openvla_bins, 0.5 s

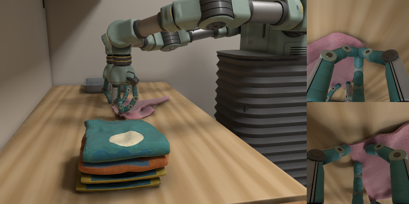R -151 -3 1140, 1 98 17, 85 8 -52, 34, tips 0 -24 145, 21 12 145, -23 14 146. L -100 22 943, -1 94 34, -51 29 -81, 1, tips 0 8 143, 7 -2 143, -9 -3 143. Base. Camera 289, 0 -97 -24

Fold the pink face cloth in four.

128 129 128 128 128 128 0 128 149 119 104 114 115 152 114 115 128 128 128 128 128 128 28 128 128 128 128 128 128 128 128 128 128 128 128
